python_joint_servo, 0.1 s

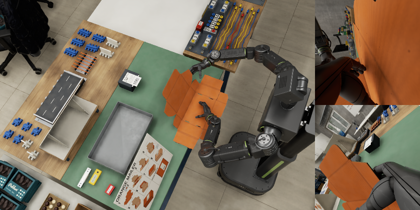R joints 47 44 -58 74 138 -36 19, 604 -140 154, -9 99 -8, 94 6 -34, 81, tips 13 -11 103, 18 87 105, 3 90 106, -11 90 102, -24 88 86. L joints 63 33 -112 105 -24 -40 38, 491 12 9, 79 4 -61, -8 100 -5, 81, tips 9 12 102, 15 -90 104, 3 -90 105, -11 -90 102, -24 -88 86. Torso joints 784. Base. Camera 266 788 1853, 25 -34 -91, -90 -44 -8
right.servo_j([0.813, 0.777, -1.017, 1.283, 2.416, -0.632, 0.328])
right.gripper.move(0.081)
right.move_thumb(0.013, -0.011, 0.103)
right.move_index(0.018, 0.087, 0.105)
right.move_middle(0.003, 0.090, 0.106)
right.move_ring(-0.011, 0.090, 0.102)
right.move_little(-0.024, 0.088, 0.086)
left.servo_j([1.095, 0.571, -1.961, 1.824, -0.417, -0.702, 0.655])
left.gripper.move(0.081)
left.move_thumb(0.009, 0.012, 0.102)
left.move_index(0.015, -0.090, 0.104)
left.move_middle(0.003, -0.090, 0.105)
left.move_ring(-0.011, -0.090, 0.102)
left.move_little(-0.024, -0.088, 0.086)
torso.move(0.784)
base.move(0.000, 0.000, 0.000)

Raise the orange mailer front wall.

right.servo_j([0.722, 0.793, -0.925, 1.346, 2.453, -0.677, 0.170])
right.move_thumb(0.013, -0.010, 0.103)
right.move_index(0.018, 0.078, 0.107)
right.move_middle(0.003, 0.089, 0.106)
left.servo_j([1.085, 0.563, -1.963, 1.802, -0.418, -0.690, 0.662])
left.gripper.move(0.074)
left.move_thumb(0.027, 0.007, 0.104)
left.move_index(0.025, -0.085, 0.106)
left.move_middle(0.003, -0.089, 0.106)
torso.move(0.783)
